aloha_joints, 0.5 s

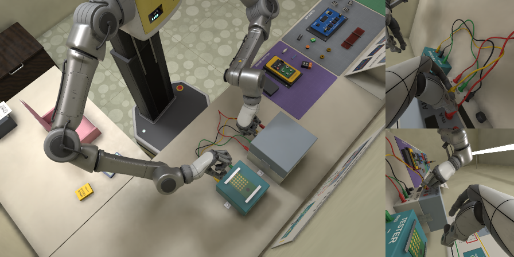R joints 19 68 -55 96 10 29 2, 608 -298 185, 72 36 -59, -4 88 48, 10, tips 17 32 122, 18 70 124, 7 47 80, -11 43 71. L joints 47 19 -68 97 35 -63 -25, 595 -86 115, 48 17 -86, 10 96 25, 0, tips 18 -40 122, 19 -63 124, 7 -49 67, -11 -47 60. Torso joints 864. Camera 758 -590 1234, -30 30 -91, 81 59 -7
[0.827, 0.323, -1.193, 1.694, 0.603, -1.102, -0.429, 0.00, 0.018, -0.040, 0.122, 0.019, -0.063, 0.124, 0.007, -0.049, 0.067, -0.011, -0.047, 0.060, 0.335, 1.181, -0.962, 1.673, 0.179, 0.505, 0.037, 0.10, 0.017, 0.032, 0.122, 0.018, 0.070, 0.124, 0.007, 0.047, 0.080, -0.011, 0.043, 0.071, 0.864]

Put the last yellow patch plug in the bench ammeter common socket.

[0.845, 0.312, -1.186, 1.650, 0.625, -1.087, -0.445, 0.00, 0.020, -0.053, 0.116, 0.021, -0.053, 0.119, 0.007, -0.049, 0.068, -0.011, -0.047, 0.061, 0.338, 1.180, -0.964, 1.670, 0.179, 0.507, 0.038, 0.10, 0.016, 0.032, 0.122, 0.018, 0.070, 0.124, 0.007, 0.047, 0.079, -0.011, 0.043, 0.071, 0.864]
